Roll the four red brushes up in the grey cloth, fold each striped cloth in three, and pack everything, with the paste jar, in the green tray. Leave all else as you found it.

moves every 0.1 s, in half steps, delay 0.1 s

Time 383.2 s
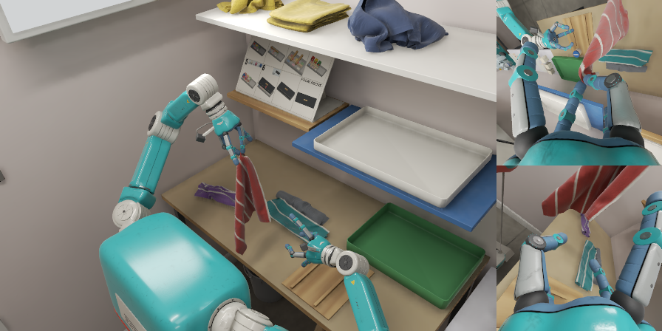C536 R519733474434526570573499569050t500468623i596500608m500532623r407500611e558739367 L484666506547586478416551521000t500518622i575500622m500505622r425500622e416669550

L497498500511518497500
L497496497507512499500
L497498500
hold
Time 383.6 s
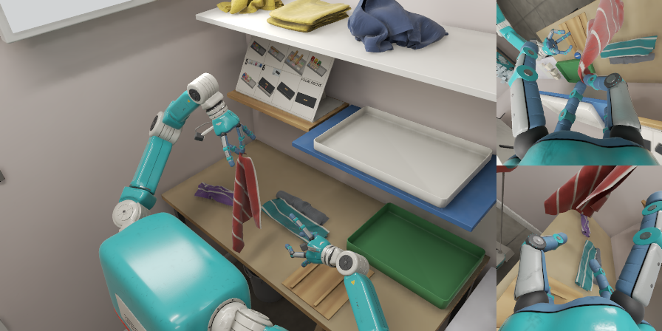C536 R520733474434526570573499569050t500468623i596500608m500532623r407500611e558739367 L484666506545587479421550535000t500518622i575500622m500505622r425500622e416669549

L499498499500500500500
hold
hold
hold
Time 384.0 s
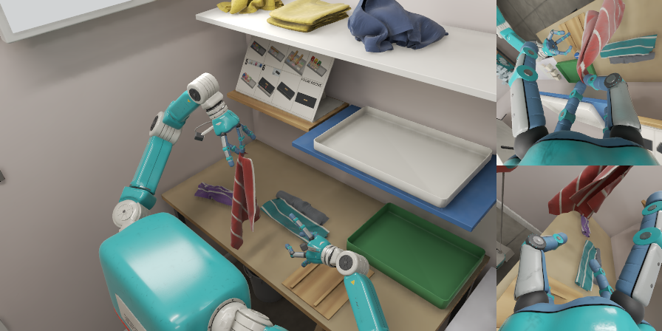C536 R520733474434526570573499569050t500468623i596500608m500532623r407500611e558739367 L484666506545587479421550535000t500518622i575500622m500505622r425500622e416669549

hold
L497496497
hold
hold
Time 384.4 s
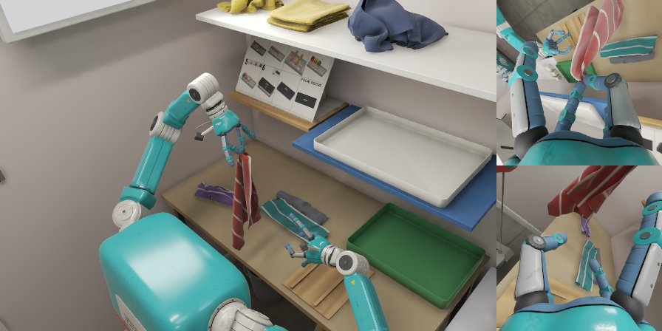C536 R520733474434526570573499569050t500468623i596500608m500532623r407500611e558739367 L483666506545587479421550535000t500518622i575500622m500505622r425500622e416669549

hold
hold
hold
hold
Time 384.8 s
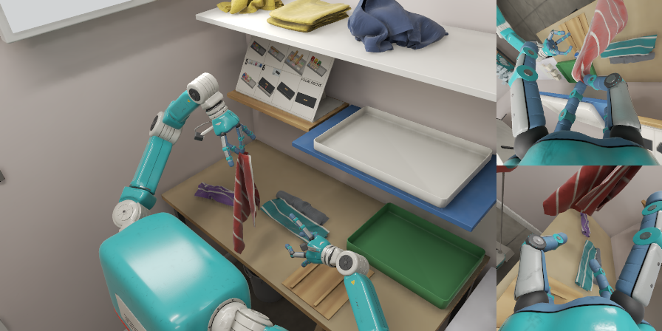C536 R520733474434526570573499569050t500468623i596500608m500532623r407500611e558739367 L483666506545587479421550535000t500518622i575500622m500505622r425500622e416669549

hold
hold
hold
hold
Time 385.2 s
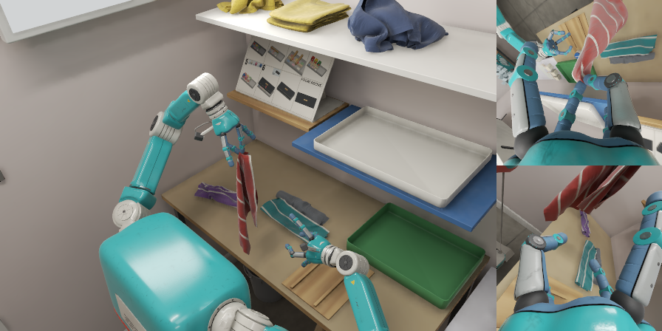C536 R519733474434526570573499569050t500468623i596500608m500532623r407500611e558739367 L483666506545587479421550535000t500518622i575500622m500505622r425500622e416669549

hold
hold
hold
hold
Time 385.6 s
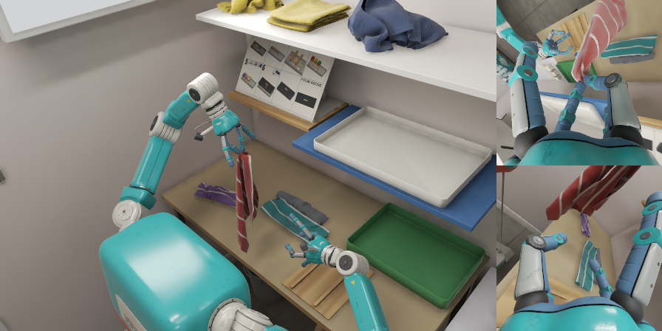C536 R519733474434526570573499569050t500468623i596500608m500532623r407500611e558739367 L483666506545587479421550535000t500518622i575500622m500505622r425500622e416669549

hold
hold
hold
hold
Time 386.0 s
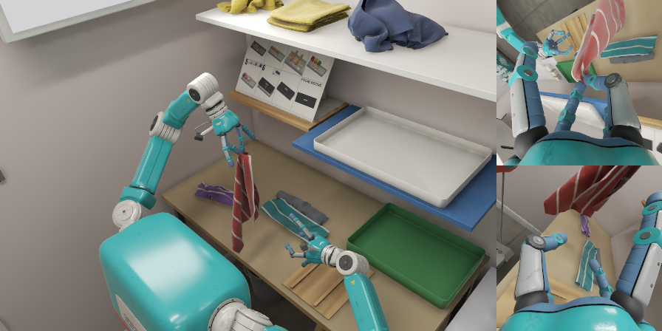C536 R519733474434526570573499569050t500468623i596500608m500532623r407500611e558739367 L483666506545587479421550535000t500518622i575500622m500505622r425500622e416669549

hold
hold
hold
hold
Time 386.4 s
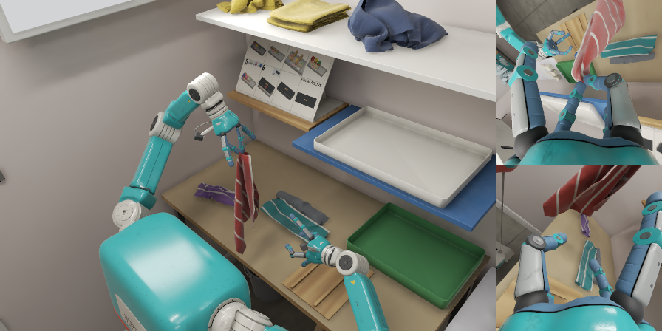C536 R519733474434526570573499569050t500468623i596500608m500532623r407500611e558739367 L483666506545587479421550535000t500518622i575500622m500505622r425500622e416669549

hold
hold
hold
hold
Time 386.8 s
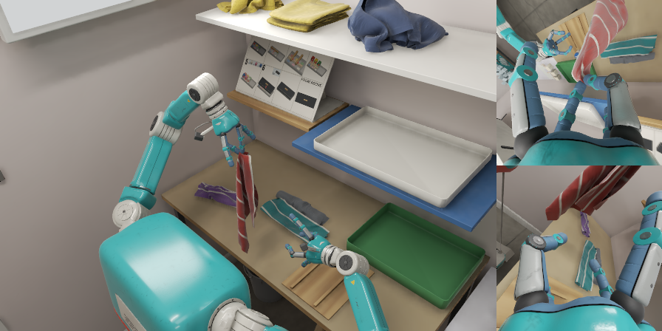C536 R519733474434526570573499569050t500468623i596500608m500532623r407500611e558739367 L483666506545587479421550535000t500518622i575500622m500505622r425500622e416669549

hold
hold
hold
hold
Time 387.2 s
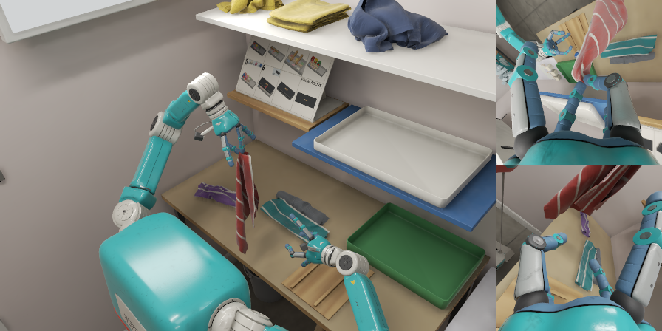C536 R519733474434526570573499569050t500468623i596500608m500532623r407500611e558739367 L483666506545587479421550535000t500518622i575500622m500505622r425500622e416669549

hold
hold
hold
hold
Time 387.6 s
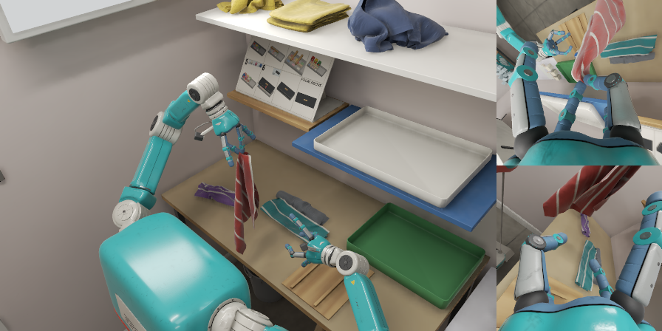C536 R519733474434526570573499569050t500468623i596500608m500532623r407500611e558739367 L483666506545587479421550535000t500518622i575500622m500505622r425500622e416669549

hold
hold
hold
hold
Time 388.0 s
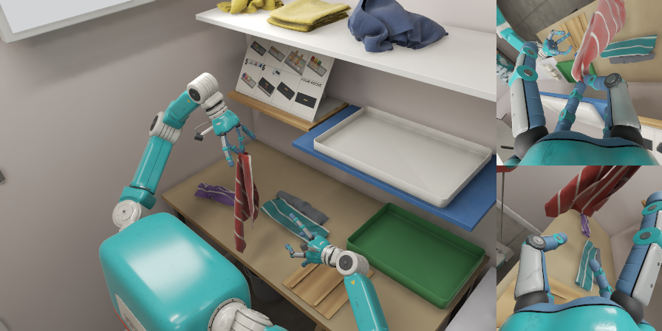C536 R520733474434526570573499569050t500468623i596500608m500532623r407500611e558739367 L483666506545587479421550535000t500518622i575500622m500505622r425500622e416669549

hold
hold
hold
hold
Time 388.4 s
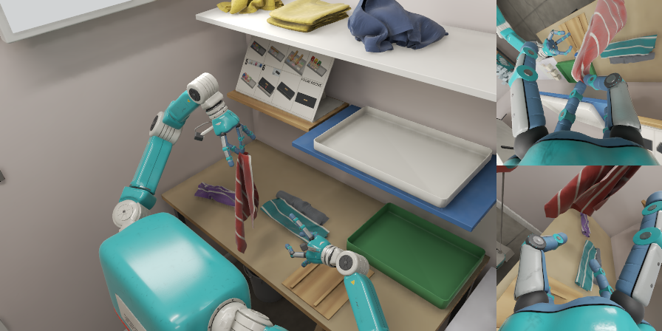C536 R520733474434526570573499569050t500468623i596500608m500532623r407500611e558739367 L483666506545587479421550535000t500518622i575500622m500505622r425500622e416669549

hold
hold
hold
hold
R491494508503498503500 L497496500
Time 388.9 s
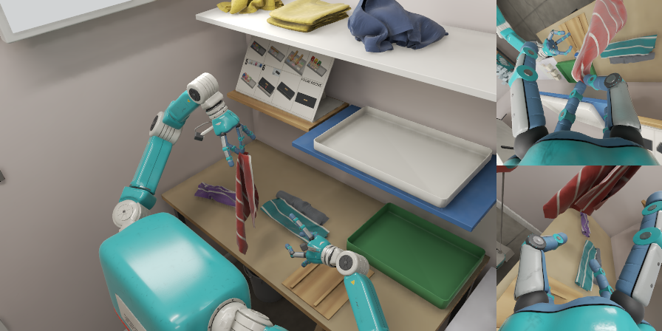C536 R519733474434526570573499569050t500468623i596500608m500532623r407500611e558739367 L483666506545587479421550535000t500518622i575500622m500505622r425500622e416669549

R484490518506498506500 L497494500
R478486529508496509500 L499490499
R472482535510496510500e503518541 L500488497
R472482538513496510500e502520542 L499490499
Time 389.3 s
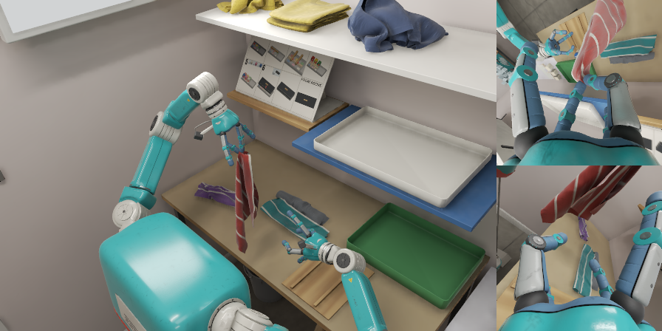C536 R516731479431519570571499570050t500468623i596500608m500532623r407500611e558743374 L483665506545587479421550535000t500518622i575500622m500505622r425500622e417668549

R471482539513496510500 L497490500
R471484539511496512500 L499488499
R471482539511496512500 L497488497
R471486539510496510500 L497488497
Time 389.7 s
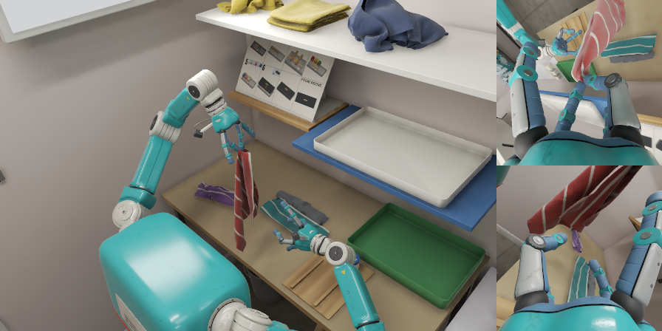C536 R510727488428507569569499572050t500468623i596500608m500532623r407500611e557749385 L483663506545587479421550535000t500518622i575500622m500505622r425500622e417667548

R470488540511496512500 L499488499
R470490540511494512500 L499488499
R471492539511494512500 L499490499
R472492535510496510500 L499490499
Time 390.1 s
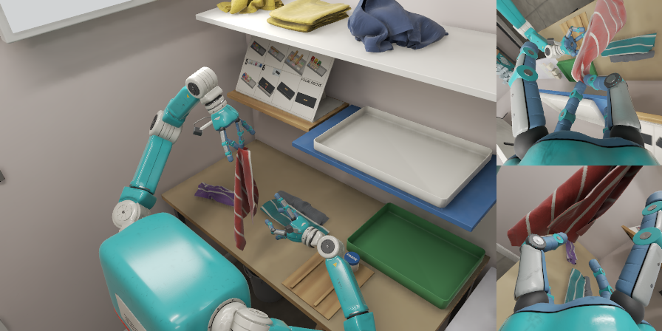C536 R503725497425495566566499575050t500468623i596500608m500532623r407500611e553756397 L483661506545587479421550535000t500518622i575500622m500505622r425500622e417666547

R477494531508496509500 L499490499
R484494524507496507500 L499492499
R487494515504498504500 L499494499
R493496507
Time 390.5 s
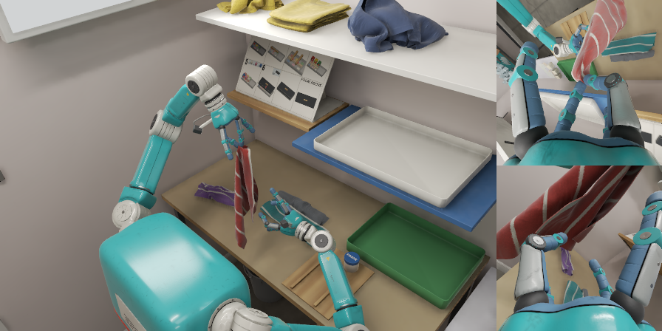C536 R499724503423487563564499577050t500468623i596500608m500532623r407500611e549760404 L483660506545587479421550535000t500518622i575500622m500505622r425500622e418666546

L497496497
hold
hold
hold
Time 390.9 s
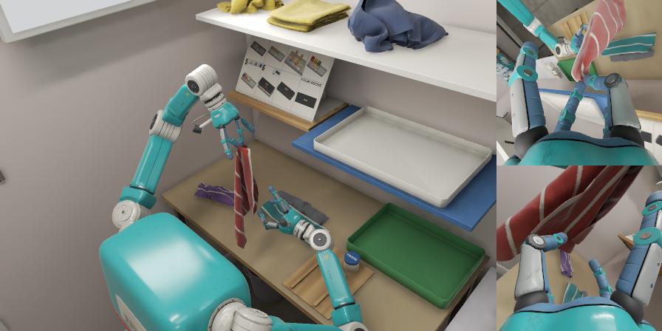C536 R498724504423487563564499577050t500468623i596500608m500532623r407500611e549760405 L483660506545587479421550535000t500518622i575500622m500505622r425500622e418666546

hold
hold
R496494501
R493490504
R491486505
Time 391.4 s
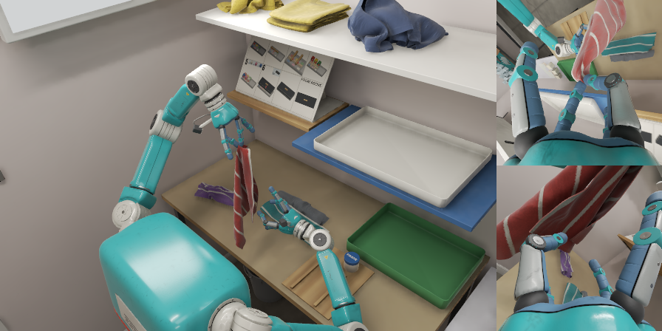C536 R498724504423487563564499577050t500468623i596500608m500532623r407500611e549759405 L483660506545587479421550535000t500518622i575500622m500505622r425500622e418666546

R490484507
R490484510
R488484511
R488484511
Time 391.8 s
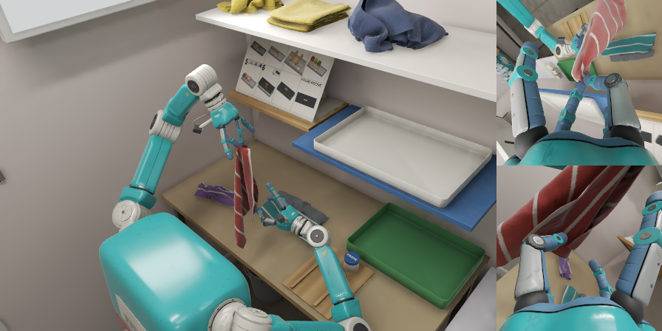C536 R496721506423487563564499577050t500468623i596500608m500532623r407500611e550757408 L483660506545587479421550535000t500518622i575500622m500505622r425500622e418666546

R490484510
R493488513
R493496515
R494500517
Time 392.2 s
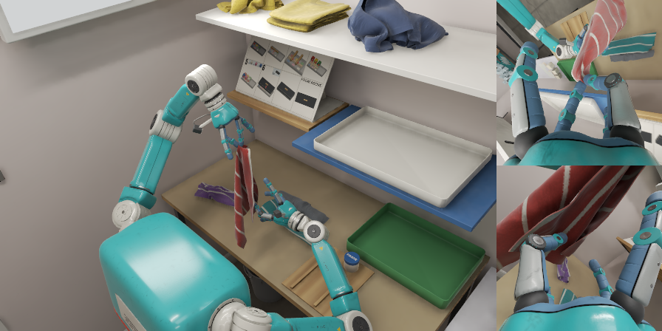C536 R494719509423487563564499577050t500468623i596500608m500532623r407500611e550756412 L483660506545587479421550535000t500518622i575500622m500505622r425500622e418666546

R497502517
R498504516
R498506516
R501508516
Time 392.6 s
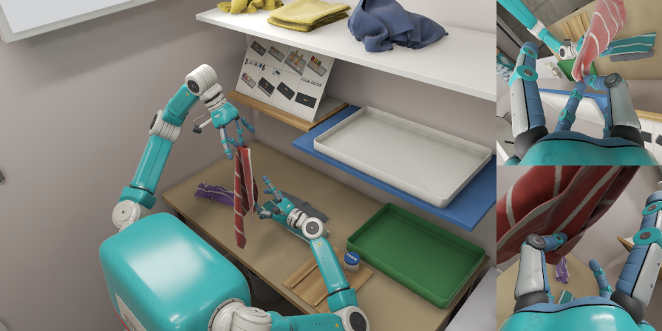C536 R494720513423487563564499577050t500468623i596500608m500532623r407500611e548756415 L483660506545587479421550535000t500518622i575500622m500505622r425500622e418666546

R504508513500502500500
R507506507500508500500
R508504503500512500500e512492486
R508500500499512499500e514488483
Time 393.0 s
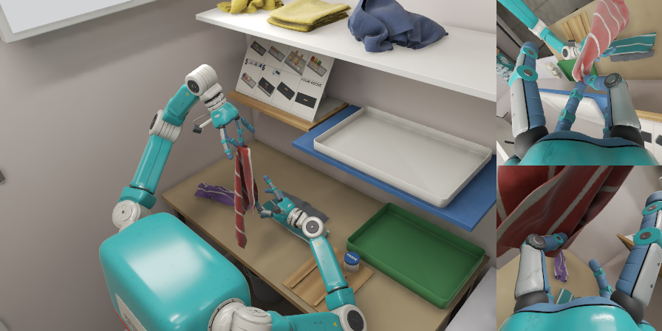C536 R495722516426486566566499575050t500468623i596500608m500532623r407500611e548756415 L483660506545587479421550535000t500518622i575500622m500505622r425500622e418666546

R507498499499512499500
R504498499499510499500
R503498497
R500498497500502500500
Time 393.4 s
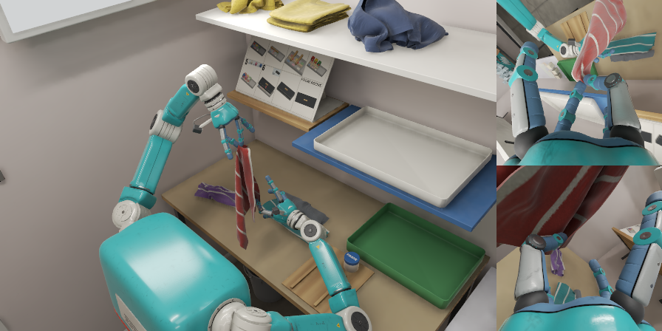C536 R497722516431488571572499569050t500468623i596500608m500532623r407500611e550754412 L483660506545587479421550535000t500518622i575500622m500505622r425500622e418666546

hold
hold
hold
hold
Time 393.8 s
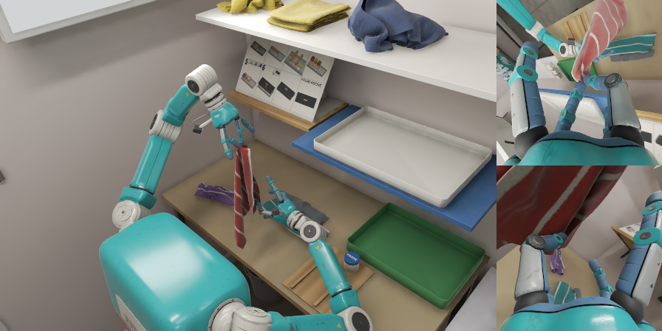C536 R497723516432488572572499569050t500468623i596500608m500532623r407500611e550755412 L483660506545587479421550535000t500518622i575500622m500505622r425500622e418666546

hold
hold
hold
hold
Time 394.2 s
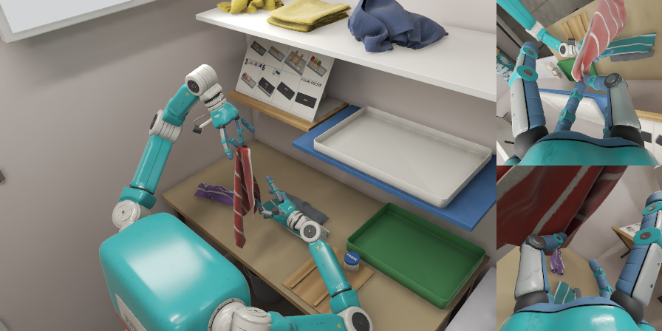C536 R497723516432488572572499569050t500468623i596500608m500532623r407500611e550755412 L483660506545587479421550535000t500518622i575500622m500505622r425500622e418666546

hold
hold
hold
hold
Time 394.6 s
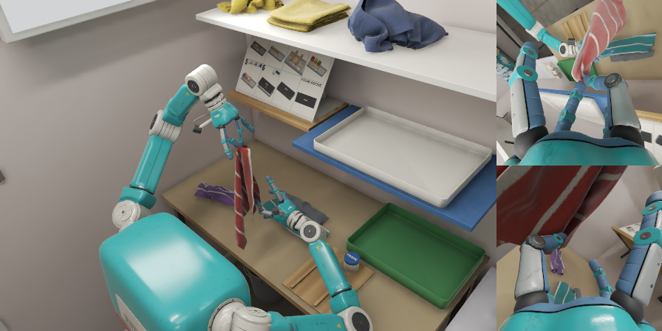C536 R497723516432488572572499569050t500468623i596500608m500532623r407500611e550755412 L483660506545587479421550535000t500518622i575500622m500505622r425500622e418666546

hold
hold
hold
hold
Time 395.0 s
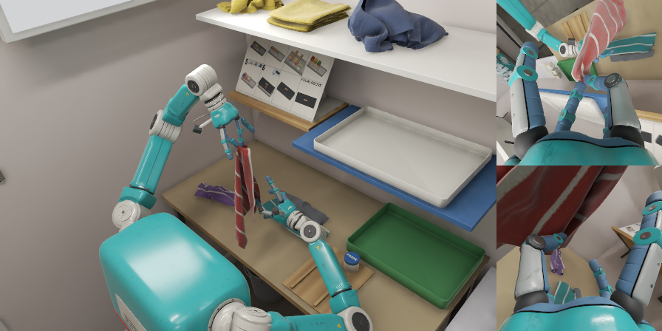C536 R497723516432488572572499569050t500468623i596500608m500532623r407500611e550755412 L483660506545587479421550535000t500518622i575500622m500505622r425500622e418666546

hold
hold
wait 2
R499496499t500501500
R497496497499504499500t500505500m500495500
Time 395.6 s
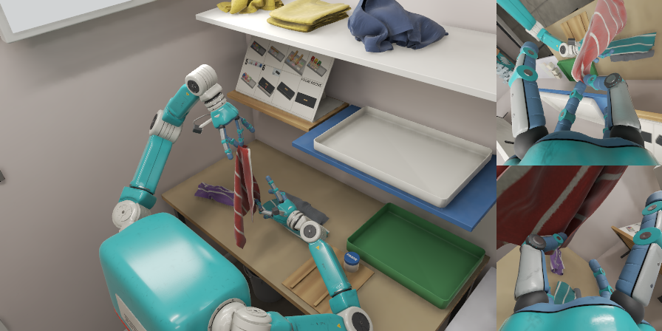C536 R497722516432488572572499569050t500468623i596500608m500532623r407500611e550755412 L483660506545587479421550535000t500518622i575500622m500505622r425500622e418666546

R496496493499506499500t500505500
R495496491499506499500t500505500
R494496494497508497500t500505500m500495500
R496498496497508497500t500505500m500495500
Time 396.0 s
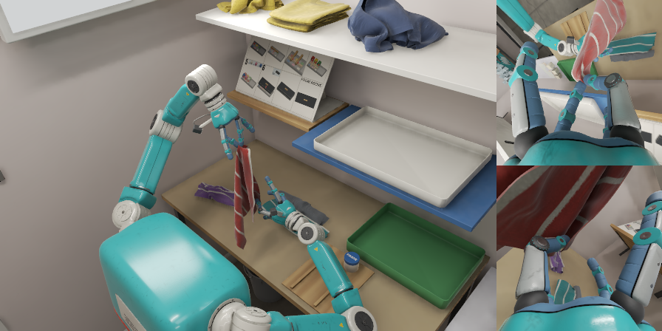C536 R496722515435490576576499565039t500475623i596500608m500527623r407500611e554750410 L483660506545587479421550535000t500518622i575500622m500505622r425500622e418666546

R496498493499506499500t500505500
R496498493499506499500t500505500m500495500
R494498494497508497500t500505500m500495500
R494496494497508497500t500505500m500495500
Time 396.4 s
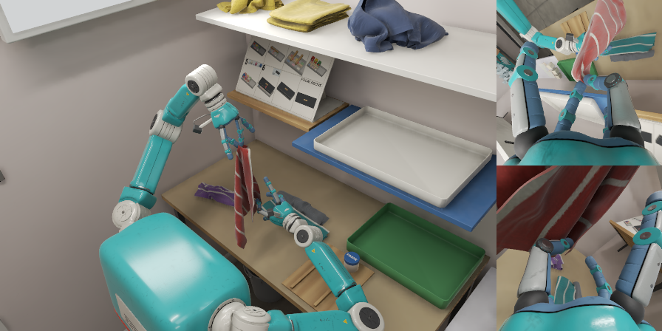C536 R496722514439492579579499561027t500481623i596500608m500521623r407500611e557742408 L483660506545587479421550535000t500518622i575500622m500505622r425500622e418666546

R496496496499506499500t500505500m500495500
R496498496500504500500t500505500m500495500
R496498496t500505500m500495500
Rt500505500m500495500
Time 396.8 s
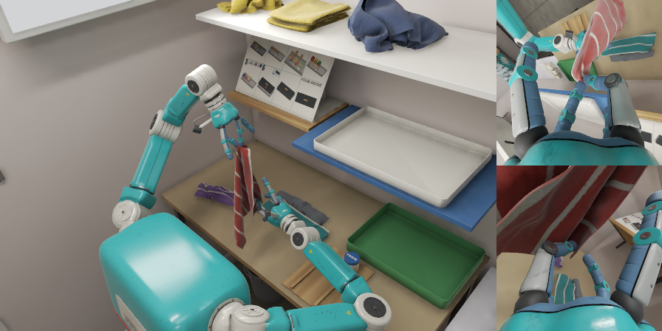C536 R495722513442492581581499558015t500487623i596500608m500516623r407500611e560733407 L483660506545587479421550535000t500518622i575500622m500505622r425500622e418666546

R494498497t500505500m500495500
R494498497t500505500m500495500
R496496496t500505500m500495500
R496498496t500505500m500494500
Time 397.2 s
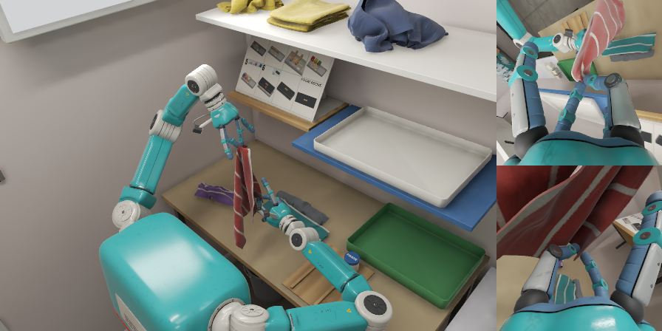C536 R494722513442492581581499558004t500493623i596500608m500510623r407500611e560732407 L483660506545587479421550535000t500518622i575500622m500505622r425500622e418666546

R496498496t500505500m500494500
R494498497t500506500m500494500
R494496497t500506499m500492501
Rt500506498m500490500
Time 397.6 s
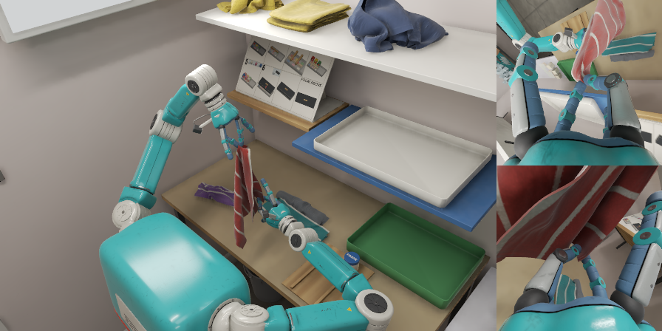C536 R494722512442492581581499558000t500495626i596500608m500508626r407500611e561730407 L483660506545587479421550535000t500518622i575500622m500505622r425500622e418666546

Rt500509495m500488494
R499498499t500515491i498500502m500477486r499500500
Rt500521486i496500504m500469478r502500502
Rt500521485i495500504m500466476r505500504
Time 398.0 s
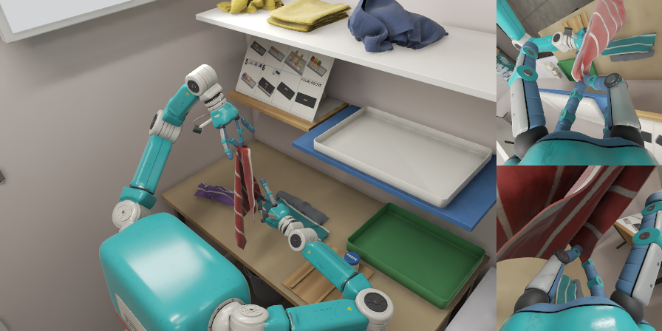C536 R494722512442492581581499558000t500498624i595500610m500508628r407500611e561730407 L483660506545587479421550535000t500518622i575500622m500505622r425500622e418666546

Rt500521486i495500504r505500504
Ri495500504m500467477r506500504
Ri495500504r505500503
Ri494500504r505500503
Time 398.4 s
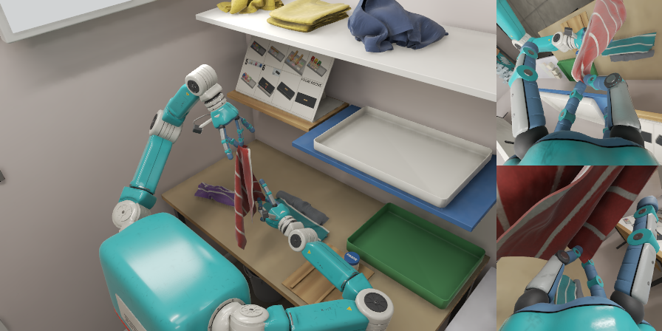C536 R494722512442492581581499558000t500498624i589500615m500508627r414500616e561730407 L483660506545587479421550535000t500518622i575500622m500505622r425500622e418666546

Ri494500504r506500503
Ri495500503r506500503
Ri495500503r506500503
Rr506500503
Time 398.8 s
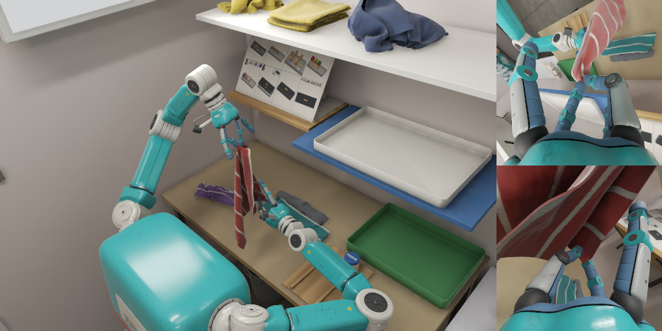C536 R494722512442492581581499558000t500498624i583500619m500508627r420500620e561730407 L483660506545587479421550535000t500518622i575500622m500505622r425500622e418666546

Ri496500502
hold
hold
Ri498500501
Ri498500501
Ri498500501
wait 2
Rt500520486m500468477
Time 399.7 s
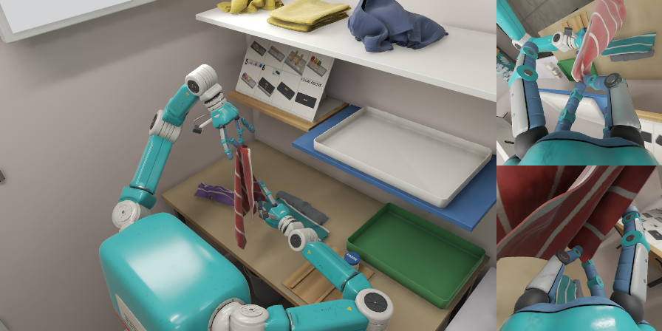C536 R494722512442492581581499558000t500498624i577500622m500508627r424500622e561730407 L483660506545587479421550535000t500518622i575500622m500505622r425500622e418666546

R499498496t500509493i504500498m500480486r495500498
R497498494t500488499i511500493m500506497r488500494
R496498493t500474500i517500489m500523498r482500488
R496498493t500471500i514500490m500526497r486500490
R495498491499498499500t500479499i510500492m500520498r492500493
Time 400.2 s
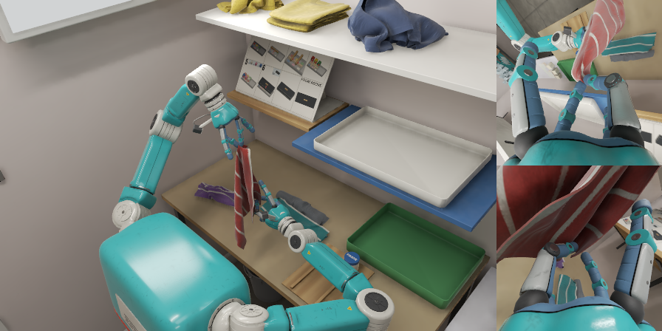C536 R493723511442492581581499558032t500477624i592500612m500523625r410500614e561728406 L483660506545587479421550535000t500518622i575500622m500505622r425500622e418666546

R489498488499492499500t500491499r494500495
R495498486500490500500r494500495
R513500473501492501500m500501500r497500497e474602475
R528500460500492500500r498500498
